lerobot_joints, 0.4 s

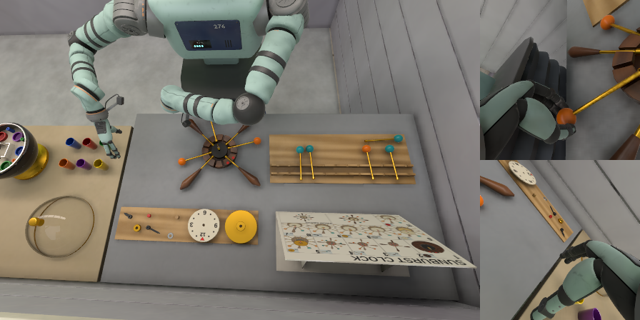R joints -10 61 12 135 72 -81 49, 380 -363 840, 0 -1 -100, 99 11 0, 81, tips 13 -10 103, 18 89 104, 3 90 105. L joints 90 0 -93 94 145 -118 -87, 219 -50 778, -4 -1 -100, 52 -85 -1, 20, tips 13 -23 104, 21 -55 105, 5 -55 105. Torso joints 198. Base. Camera 731 146 1619, -35 -7 -93, -4 100 -6
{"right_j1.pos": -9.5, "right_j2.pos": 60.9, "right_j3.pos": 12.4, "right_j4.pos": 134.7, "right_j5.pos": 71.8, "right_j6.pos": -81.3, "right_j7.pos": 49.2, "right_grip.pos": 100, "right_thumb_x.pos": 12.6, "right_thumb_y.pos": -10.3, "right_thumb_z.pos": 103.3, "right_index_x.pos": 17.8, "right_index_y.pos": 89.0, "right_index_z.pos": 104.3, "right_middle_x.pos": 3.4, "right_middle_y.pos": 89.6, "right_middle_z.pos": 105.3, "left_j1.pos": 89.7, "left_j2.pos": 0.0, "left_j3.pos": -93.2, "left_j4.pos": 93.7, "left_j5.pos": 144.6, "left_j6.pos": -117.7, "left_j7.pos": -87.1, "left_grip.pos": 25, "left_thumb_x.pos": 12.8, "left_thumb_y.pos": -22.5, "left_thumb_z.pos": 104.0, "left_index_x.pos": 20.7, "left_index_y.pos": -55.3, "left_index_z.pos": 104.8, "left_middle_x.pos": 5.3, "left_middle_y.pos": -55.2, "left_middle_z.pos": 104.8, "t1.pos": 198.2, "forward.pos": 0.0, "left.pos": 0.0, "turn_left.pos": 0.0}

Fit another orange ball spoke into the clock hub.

{"right_j1.pos": -9.5, "right_j2.pos": 60.9, "right_j3.pos": 12.4, "right_j4.pos": 134.7, "right_j5.pos": 71.8, "right_j6.pos": -81.3, "right_j7.pos": 49.2, "right_grip.pos": 100, "right_thumb_x.pos": 12.6, "right_thumb_y.pos": -10.3, "right_thumb_z.pos": 103.3, "right_index_x.pos": 17.8, "right_index_y.pos": 89.0, "right_index_z.pos": 104.3, "right_middle_x.pos": 3.4, "right_middle_y.pos": 89.6, "right_middle_z.pos": 105.3, "left_j1.pos": 87.7, "left_j2.pos": -1.0, "left_j3.pos": -94.7, "left_j4.pos": 91.9, "left_j5.pos": 141.7, "left_j6.pos": -117.1, "left_j7.pos": -87.4, "left_grip.pos": 7, "left_thumb_x.pos": 12.8, "left_thumb_y.pos": -27.5, "left_thumb_z.pos": 103.0, "left_index_x.pos": 19.7, "left_index_y.pos": -52.3, "left_index_z.pos": 103.8, "left_middle_x.pos": 5.3, "left_middle_y.pos": -53.3, "left_middle_z.pos": 103.8, "t1.pos": 198.2, "forward.pos": 0.0, "left.pos": -0.1, "turn_left.pos": 0.0}
